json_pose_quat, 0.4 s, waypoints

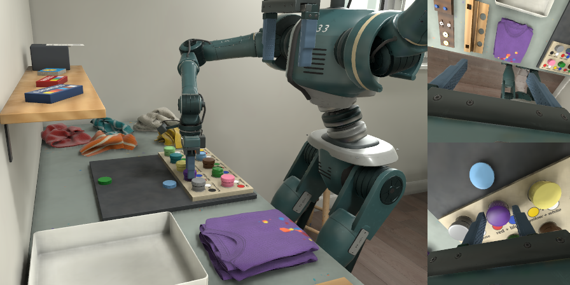R 395 -150 777, 0 -1 -100, -21 -98 1, 49. L 368 303 1161, 0 0 -100, 0 -100 0, 110. Base. Camera 739 903 1213, -35 -89 -30, -93 36 2
{"right": {"position": [0.395, -0.150, 0.777], "rotation": [0.004, 0.994, -0.105, -0.002], "gripper": 0.049}, "left": {"position": [0.368, 0.303, 1.161], "rotation": [0.000, -1.000, -0.001, 0.000], "gripper": 0.110}, "base": [0.000, 0.000, 0.000]}

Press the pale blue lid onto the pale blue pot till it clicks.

{"right": {"position": [0.396, -0.148, 0.787], "rotation": [0.002, 0.995, -0.104, 0.003], "gripper": 0.055}, "left": {"position": [0.367, 0.303, 1.161], "rotation": [0.000, -1.000, 0.000, -0.001]}}
